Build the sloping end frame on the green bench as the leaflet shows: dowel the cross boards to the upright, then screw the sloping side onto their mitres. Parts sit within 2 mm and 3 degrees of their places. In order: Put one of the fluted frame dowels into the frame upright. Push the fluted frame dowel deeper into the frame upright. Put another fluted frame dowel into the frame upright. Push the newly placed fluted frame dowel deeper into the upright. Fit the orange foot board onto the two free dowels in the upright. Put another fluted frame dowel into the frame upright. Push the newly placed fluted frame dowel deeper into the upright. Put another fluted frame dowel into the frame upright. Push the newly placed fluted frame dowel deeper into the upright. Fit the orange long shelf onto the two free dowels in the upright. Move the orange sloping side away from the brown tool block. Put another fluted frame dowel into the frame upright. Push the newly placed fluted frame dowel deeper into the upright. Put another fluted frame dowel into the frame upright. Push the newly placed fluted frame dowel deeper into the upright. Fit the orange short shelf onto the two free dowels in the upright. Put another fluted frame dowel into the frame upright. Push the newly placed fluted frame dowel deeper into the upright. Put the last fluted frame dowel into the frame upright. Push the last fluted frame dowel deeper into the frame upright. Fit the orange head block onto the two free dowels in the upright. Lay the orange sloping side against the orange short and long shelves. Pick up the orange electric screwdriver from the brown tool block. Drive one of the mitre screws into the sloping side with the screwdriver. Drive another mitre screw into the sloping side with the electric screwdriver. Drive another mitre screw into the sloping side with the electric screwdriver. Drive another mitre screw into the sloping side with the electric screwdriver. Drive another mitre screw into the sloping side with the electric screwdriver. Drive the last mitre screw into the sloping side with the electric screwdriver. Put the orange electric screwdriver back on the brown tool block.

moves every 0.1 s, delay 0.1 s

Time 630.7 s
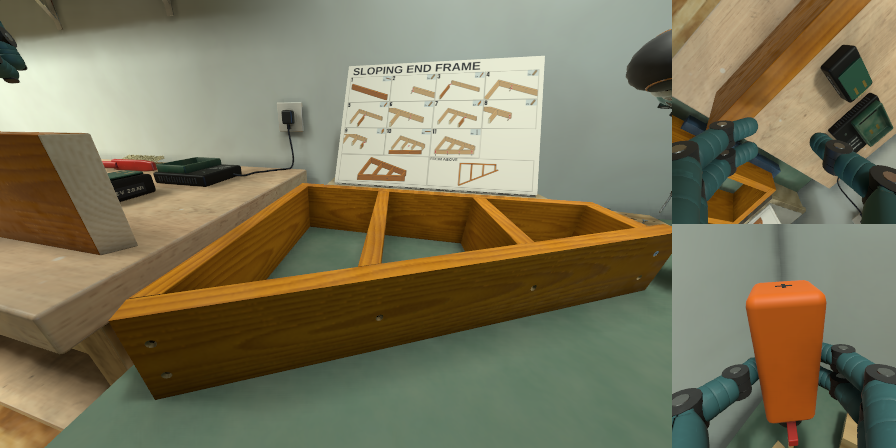C525 R668496359594522527528499404035t500476643i512528647m488528647e615456273 L413486321500594535451470582044t500531645i512470647m488470647e371435239 E500525

R492488473503505505500
R488493470505510509500t500534482i500471489
R486499472507515514500
R486503474509518517500
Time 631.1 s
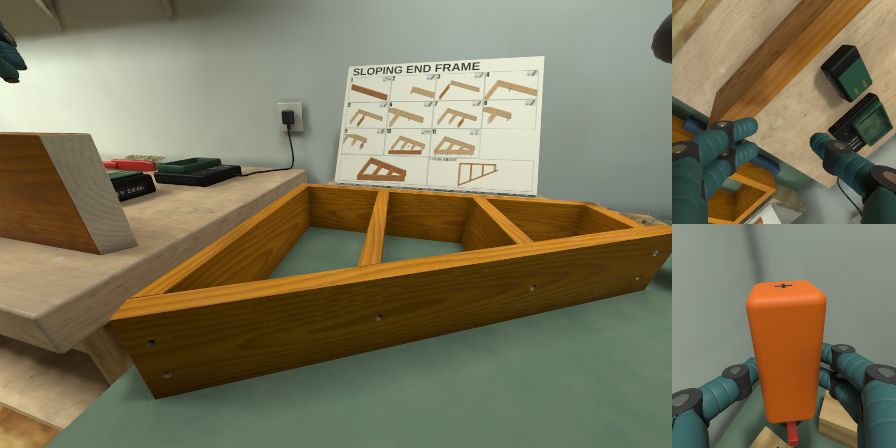C525 R664492347593530519518507402035t500476643i512528647m488528647e620451266 L413486321500594535451470582044t500531645i512470647m488470647e371435239 E500525

R486506474510519518500
R486506473510519518500e502493496
R486506474510519518500
R486505474510519518500
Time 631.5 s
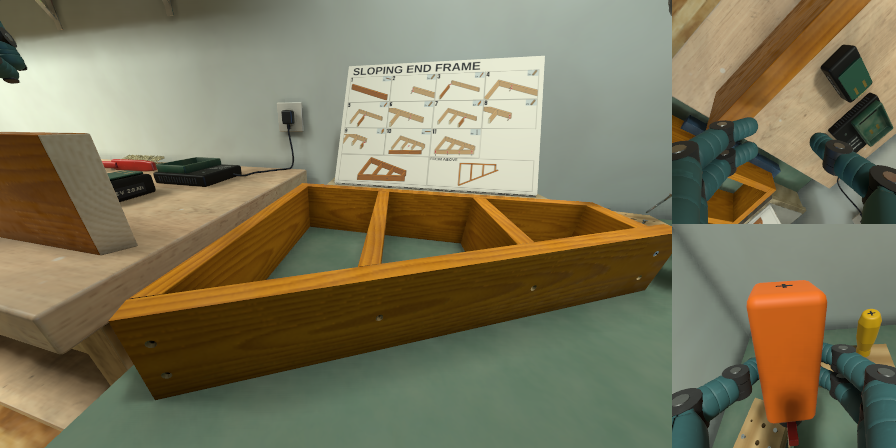C525 R658495335585552501487522403035t500476643i512528647m488528647e621448264 L413486321500594535451470582044t500531645i512470647m488470647e371435239 E500525

R487506474509519518500
R487506474509519518500
R486506472509519518500
R486507470510518518500
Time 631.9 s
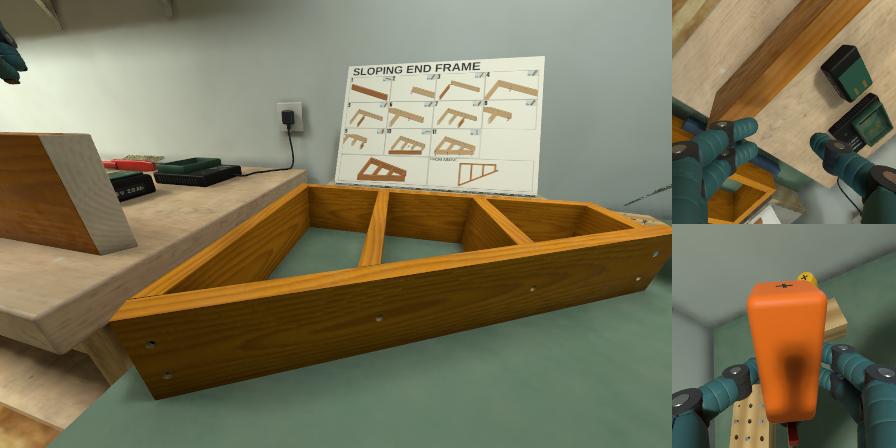C525 R652499324567573488455528415035t500476643i512528647m488528647e625447258 L413486321500594535451470582044t500531645i512470647m488470647e371435239 E500525

R486509466510516518500
R486512462509515517500
R485514457509514517500
R483516455509513518500
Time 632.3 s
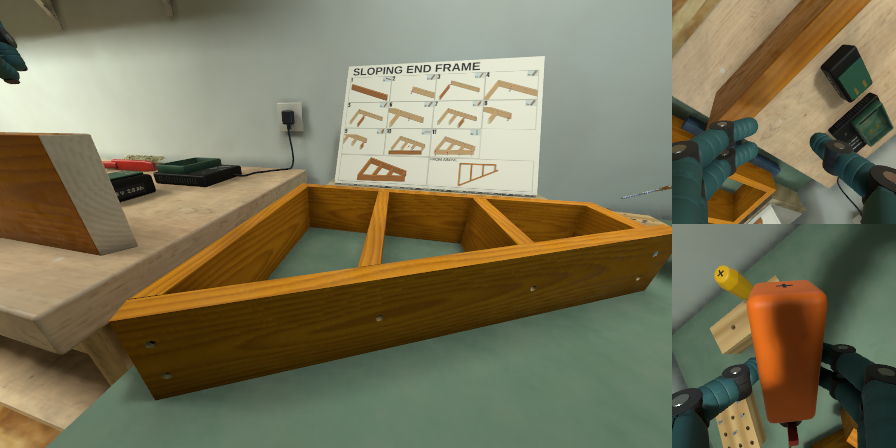C525 R645504308543589487430524433035t500476643i512528647m488528647e631445245 L413486321500594535451470582044t500531645i512470647m488470647e371435239 E500525

R483517453509512518500
R483517453509512518500
R483517453510512518500
R483518453510512517500e499499437
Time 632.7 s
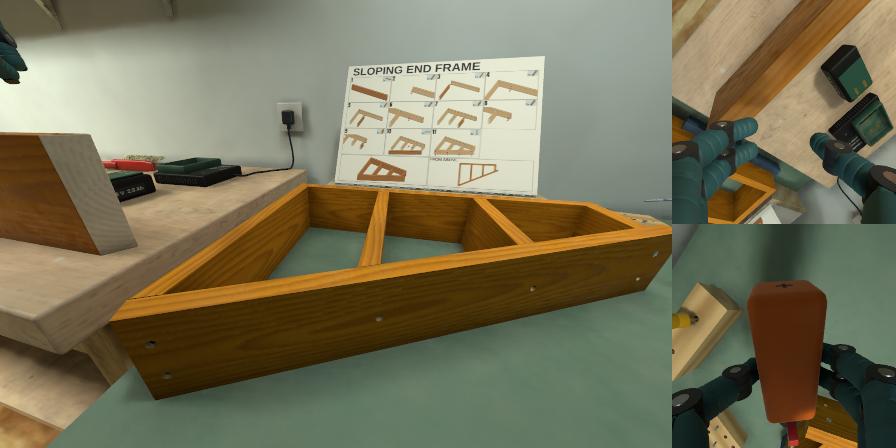C525 R637511289517598495414512450035t500476643i512528647m488528647e637444222 L413486321500594535451470582044t500531645i512470647m488470647e371435239 E500525

R484520454509512517500
R484523457508511516500
R487530462507509513500
R488535467506507511500e489503465
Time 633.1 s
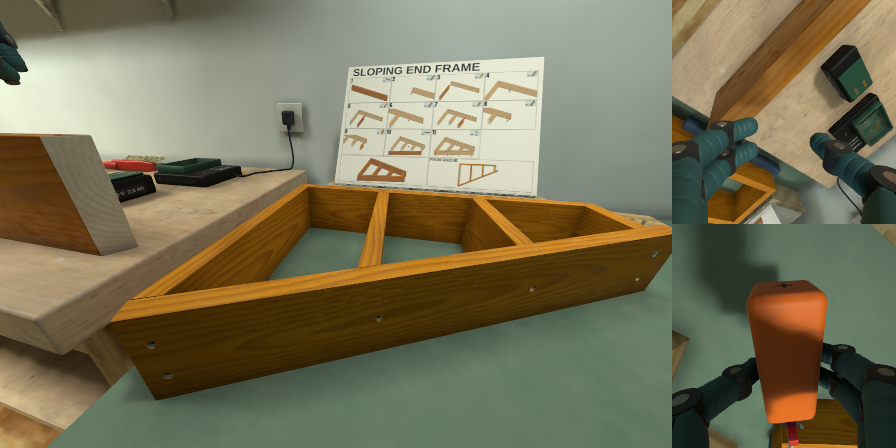C525 R630521270494600507406497467035t500476643i512528647m488528647e635443196 L413486321500594535451470582044t500531645i512470647m488470647e371435239 E500525

R489540470505506509500e492505475
R490542474504505508500
R491539480504504507500e498496497
R492535487503504505500e501492511
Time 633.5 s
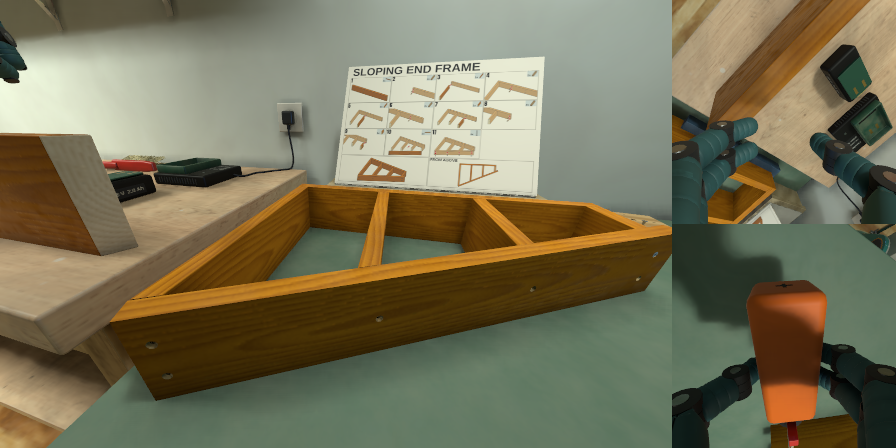C525 R625539258482597515404486474035t500476643i512528647m488528647e631445185 L413486321500594535451470582044t500531645i512470647m488470647e371435239 E500525

R493527500502503503500e505493523
R493520511
R495513515
R497507513
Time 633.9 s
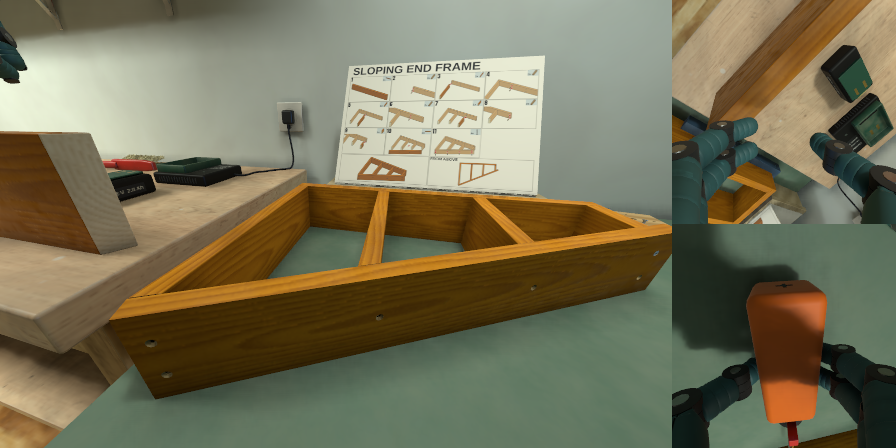C525 R622550259479596518404483477035t500476643i512528647m488528647e633442193 L413486321500594535451470582044t500531645i512470647m488470647e371435239 E500525

R499503507
hold
hold
R499499505
R497499510
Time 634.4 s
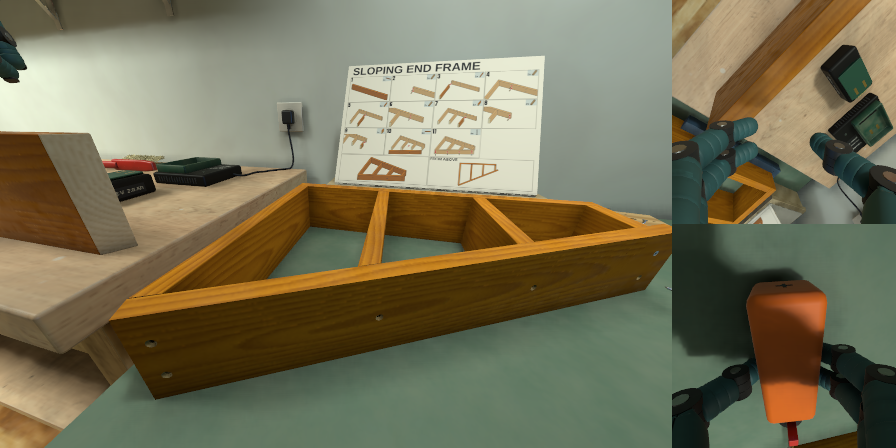C525 R621551262479596518404483477035t500476643i512528647m488528647e635443198 L413486321500594535451470582044t500531645i512470647m488470647e371435239 E500525

R497499511
R497499510
R498499508
R498499507
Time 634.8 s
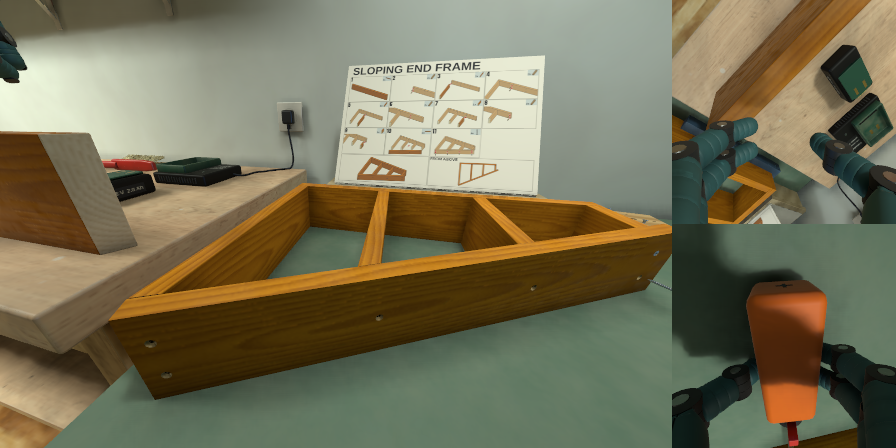C525 R620551266479596518404483477035t500476643i512528647m488528647e636443202 L413486321500594535451470582044t500531645i512470647m488470647e371435239 E500525

R498499507
R498499507
R499498505
hold
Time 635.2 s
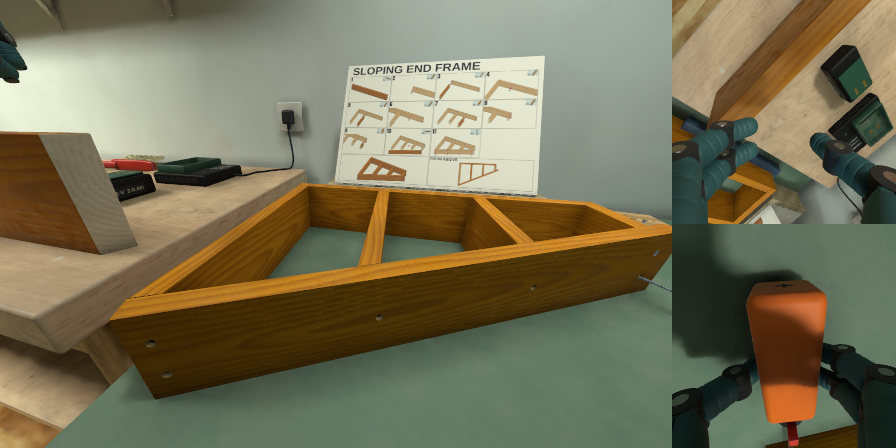C525 R619552269479596518404483477035t500476643i512528647m488528647e636444204 L413486321500594535451470582044t500531645i512470647m488470647e371435239 E500525

R500499500
hold
hold
R499499503
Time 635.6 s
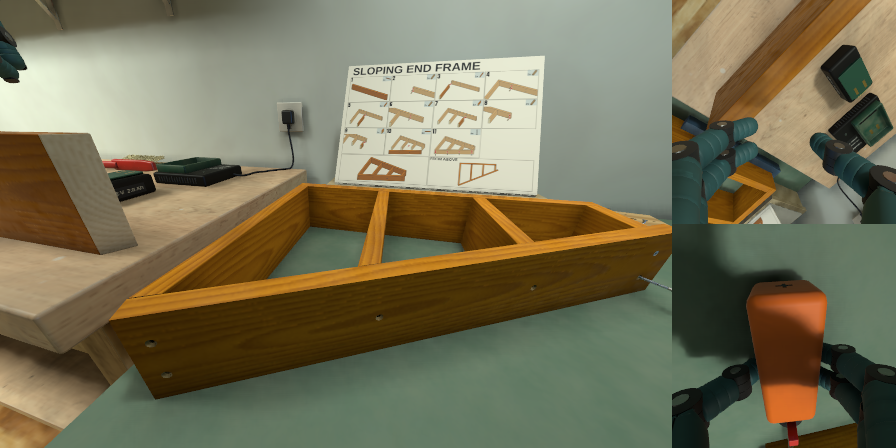C525 R619551270479596518404483477035t500476643i512528647m488528647e637444205 L413486321500594535451470582044t500531645i512470647m488470647e371435239 E500525

R498499507
R498500508
R498499507
R499498506
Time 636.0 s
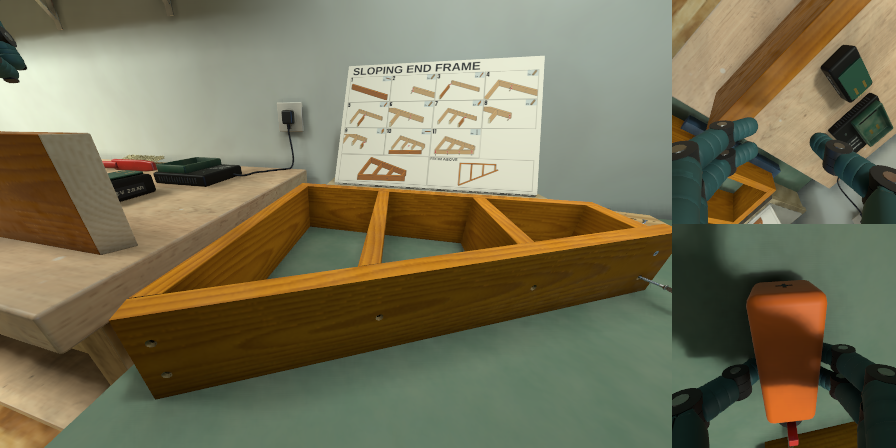C525 R618552272479596518404483477035t500476643i512528647m488528647e637444207 L413486321500594535451470582044t500531645i512470647m488470647e371435239 E500525

R499498506
R499499505
R499498505
hold
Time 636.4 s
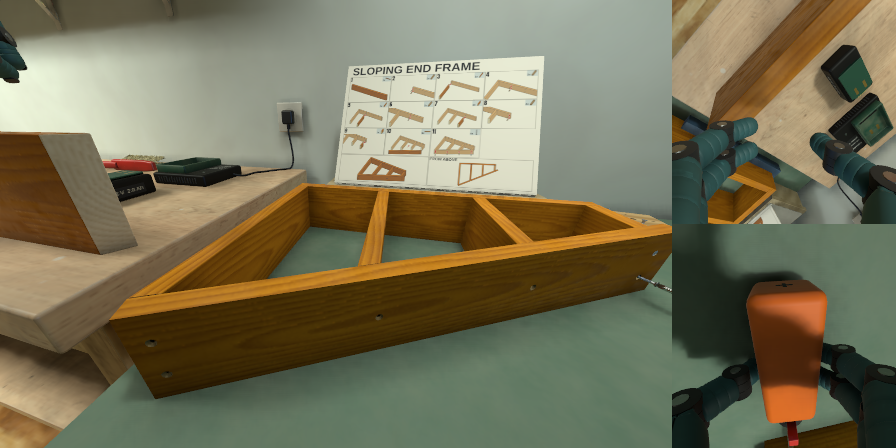C525 R618552273479596518404483477035t500476643i512528647m488528647e637445209 L413486321500594535451470582044t500531645i512470647m488470647e371435239 E500525

R498498505
hold
hold
hold
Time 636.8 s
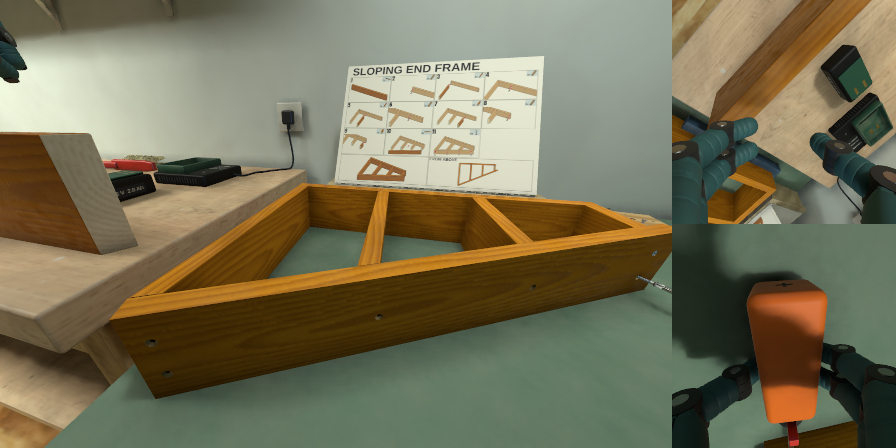C525 R618552273479596517404483477035t500476643i512528647m488528647e637445209 L413486321500594535451470582044t500531645i512470647m488470647e371435239 E500525

R499497506
R498497508
R498497509
R498497510
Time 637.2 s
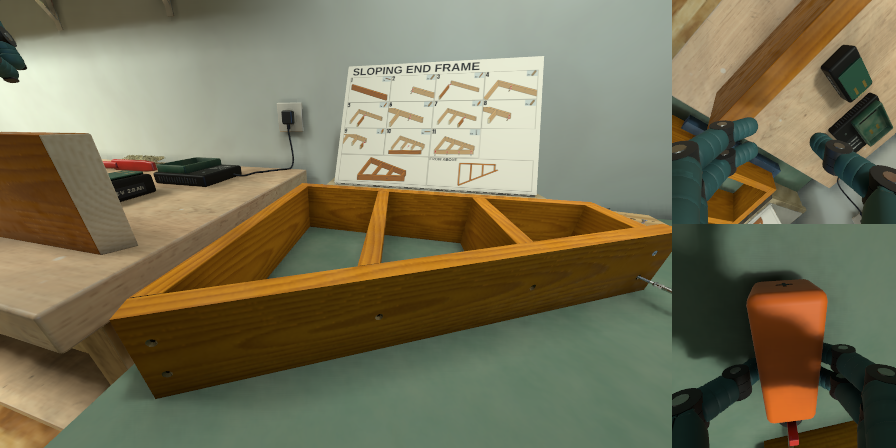C525 R618552274479596517404483477035t500476643i512528647m488529647e637445209 L413486321500594535451470582044t500531645i512470647m488470647e371435239 E500525

R498497510
R498497511
Rt500532485i500469488m500469488
hold
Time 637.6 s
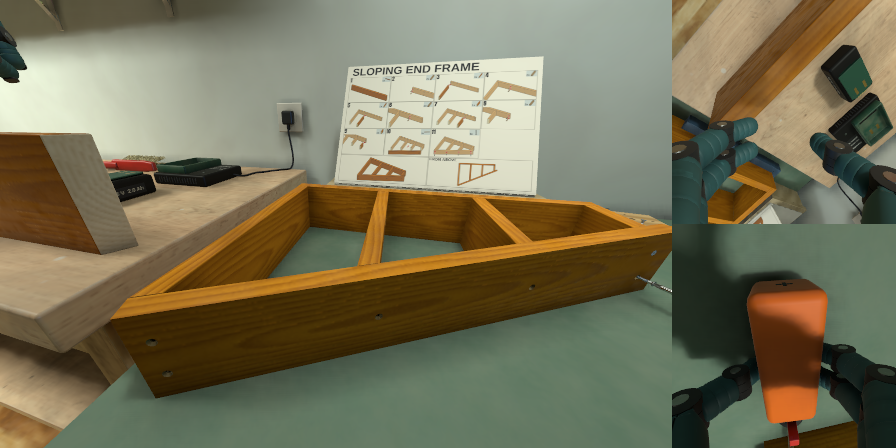C525 R618552274479596517404483477035t500476643i512528647m488529647e637445210 L413485321500594535451470582044t500531645i512470647m488470647e371435239 E500525

R497497511
hold
hold
hold
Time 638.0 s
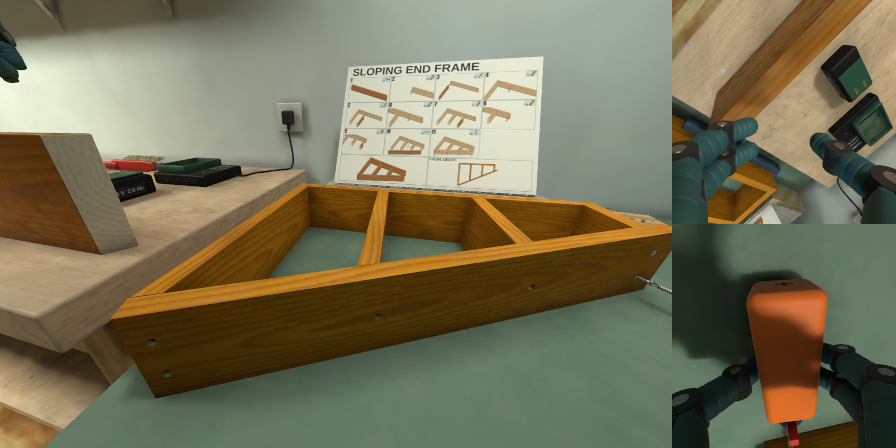C525 R618552274479596517404483477035t500476643i512528647m488528647e637445210 L413485321500594535451470582044t500531645i512470647m488470647e371435239 E500525

R498497510
R498497510
R498497511
R497497511
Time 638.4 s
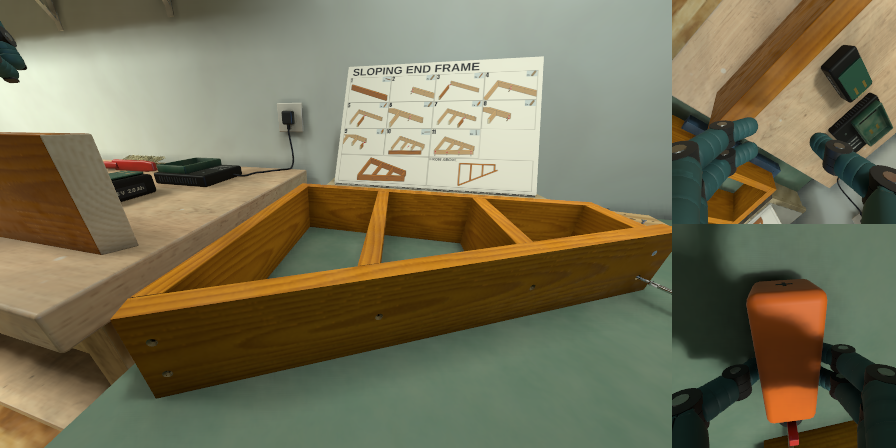C525 R618552275479596517404483477035t500476643i512528647m488528647e637445210 L413486321500594535451470582044t500531645i512470647m488470647e371435239 E500525

R497497512
R497497512
R497497513
R497496513
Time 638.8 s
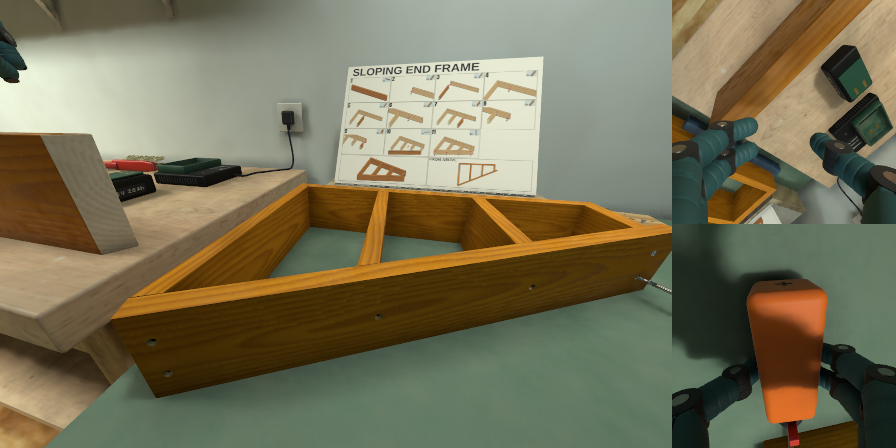C525 R618552275479596517404483477035t500476643i512528647m488528647e637445211 L413486321500594535451470582044t500531645i512470647m488470647e371435240 E500525

R497496513502500501500
R497496513
hold
R497496513
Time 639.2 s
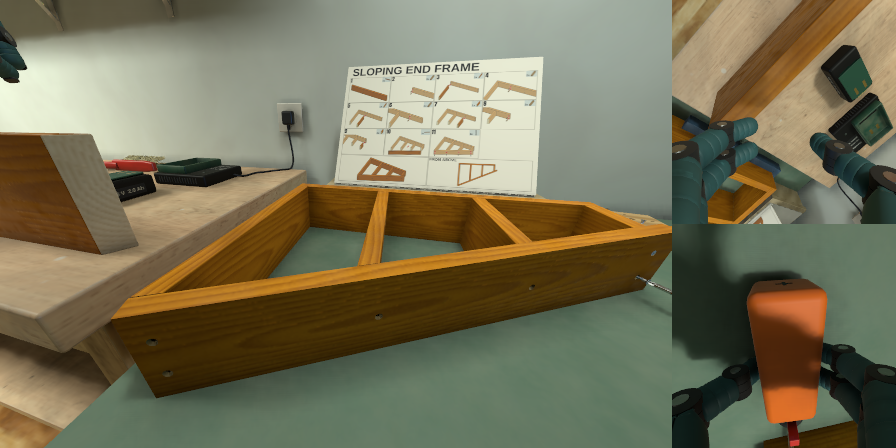C525 R618552275479597516404483477035t500476643i512528647m488528647e637445211 L413485321500594535451469582044t500531645i512470647m488470647e371435240 E500525

R497497514
hold
hold
hold
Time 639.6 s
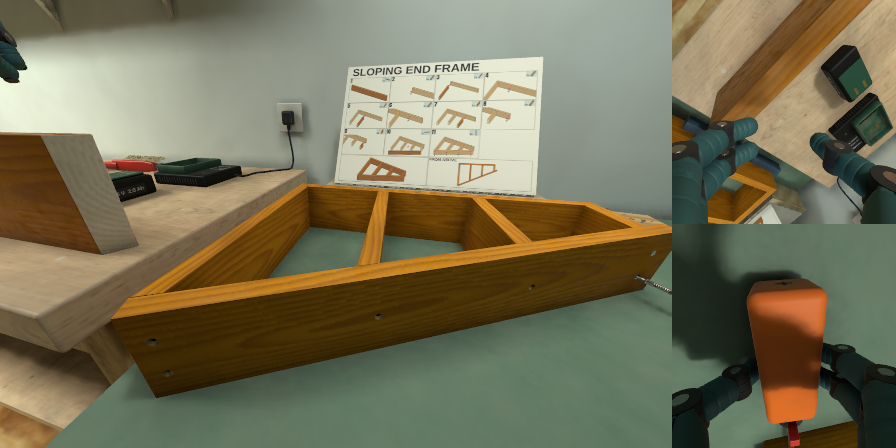C525 R618552276479597516404483477035t500476643i512528647m488528647e637445212 L413485321500594535451469582044t500531645i512470647m488470647e371435240 E500525

R496496513
hold
R497496513
R497496514
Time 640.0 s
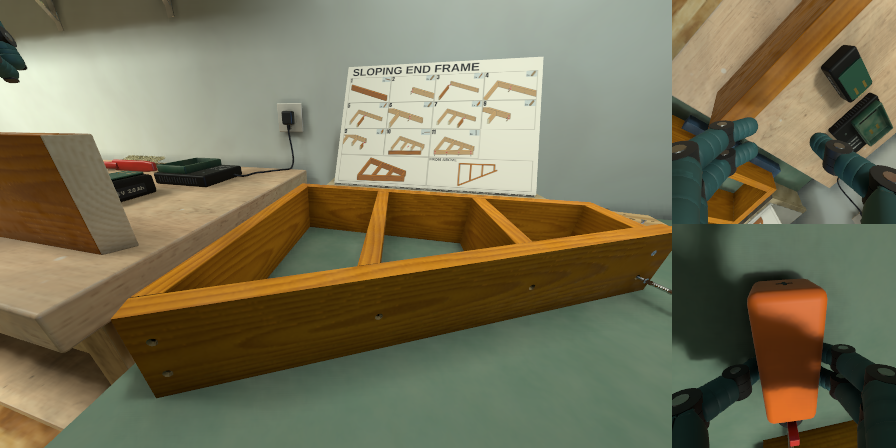C525 R617552276480597516404483477035t500476643i512528647m488528647e637445212 L413485321500594535451469582044t500531645i512470647m488470647e371435240 E500525

hold
hold
hold
hold
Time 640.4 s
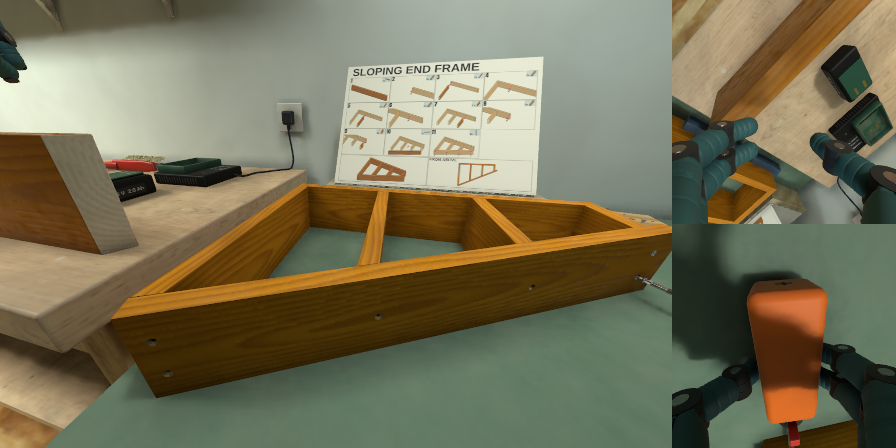C525 R617552276480597516404483477035t500476643i512528647m488529647e637445212 L413485321500594535451469582044t500531645i512470647m488470647e371435240 E500525

R497496513
R497496514
hold
hold
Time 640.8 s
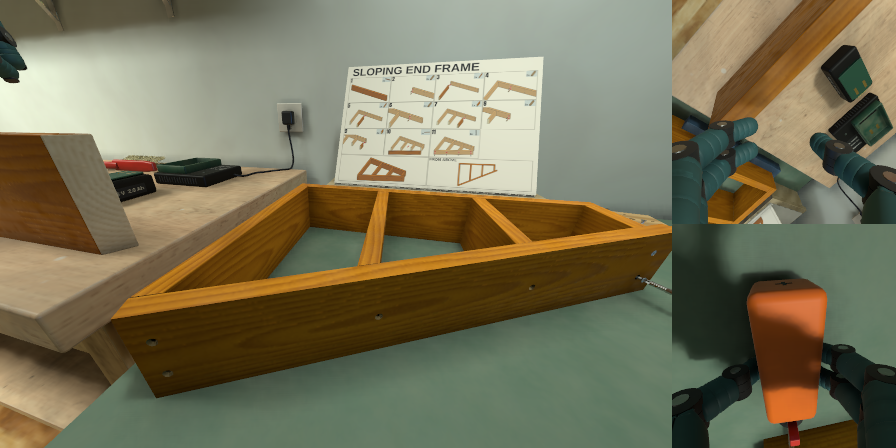C525 R617552276480597516404483477035t500476643i512528647m488529647e637445213 L413486321500594535451470582044t500531645i512470647m488470647e371435240 E500525

R496496514
hold
hold
hold
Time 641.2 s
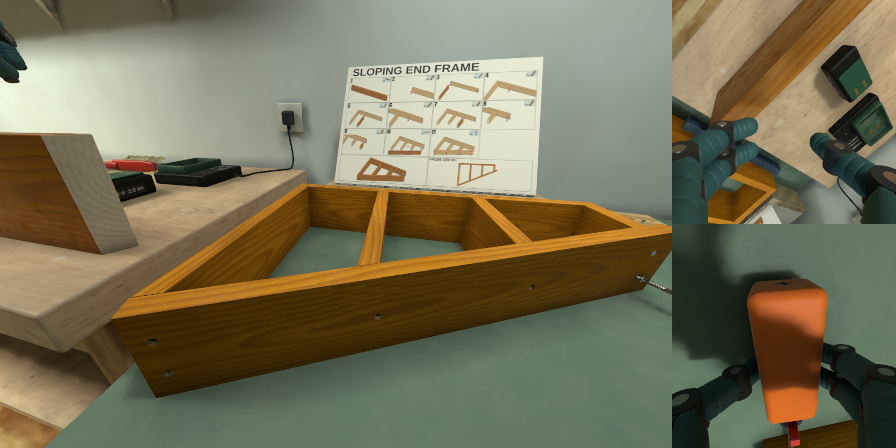C525 R617552277480597516404484477035t500476643i512528647m488529647e637445213 L413485321500594535451469582044t500531645i512470647m488470647e371435240 E500525

R496496514
hold
hold
R497496514
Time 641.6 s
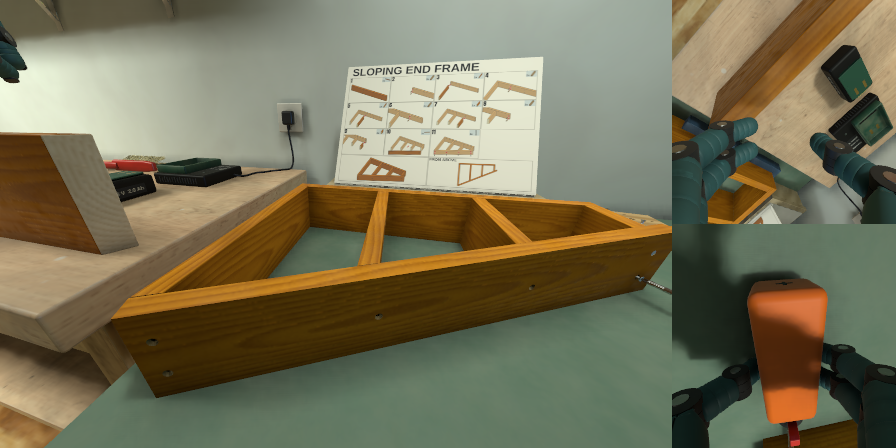C525 R617552277480597516404484477035t500476643i512528647m488529647e637445213 L413485321500594535451469582044t500531645i512470647m488470647e371435240 E500525

hold
R496496514
hold
R496496514
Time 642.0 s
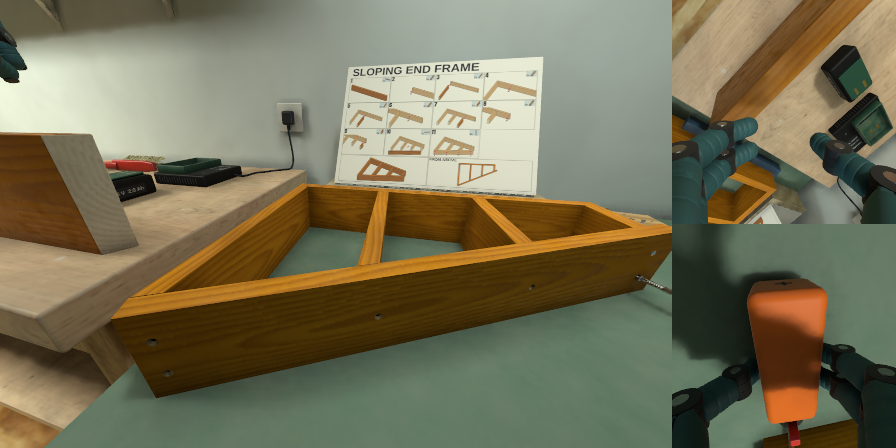C525 R617552277480597516404484477035t500476643i512528647m488529647e637445213 L413485321500594535451469582044t500531645i512470647m488470647e371435240 E500525

hold
R496496515
hold
hold
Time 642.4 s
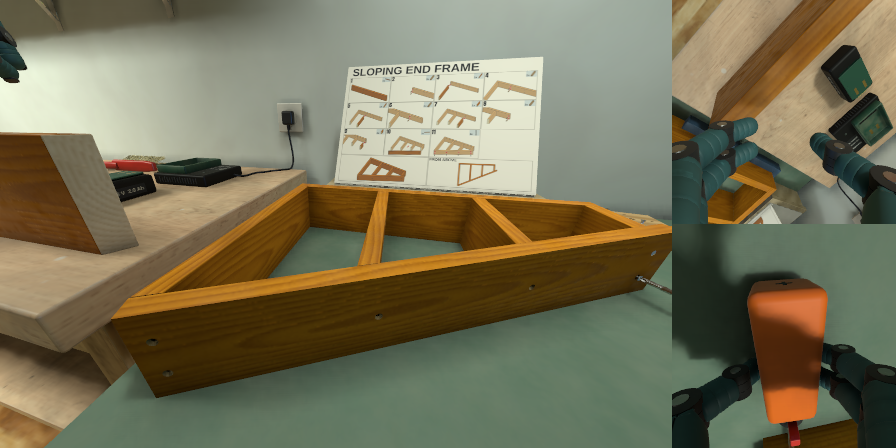C525 R617552277480597516404484477035t500476643i512528647m488529647e637445213 L413485321500594535451469581044t500531645i512470647m488470647e371435240 E500525

R496496515
hold
hold
hold
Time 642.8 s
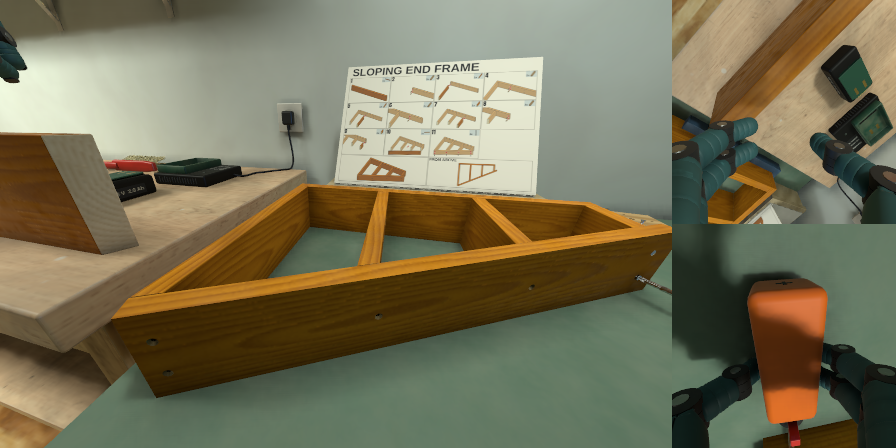C525 R617552278480597516404484477035t500476643i512528647m488529647e638445214 L413485321500594535451469581044t500531645i512470647m488470647e371435240 E500525

hold
hold
hold
hold
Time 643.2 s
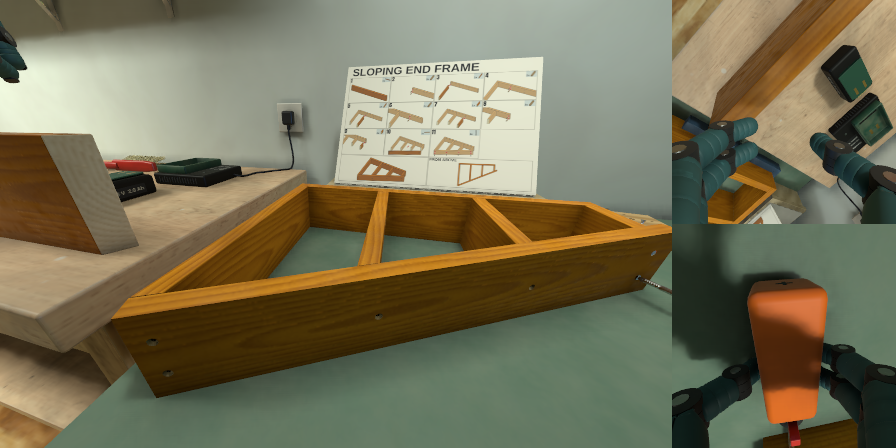C525 R617552278480597516404484477035t500476643i512528647m488529647e638445214 L413485321500594535451469581044t500531645i512470647m488470647e371435240 E500525

hold
hold
hold
hold
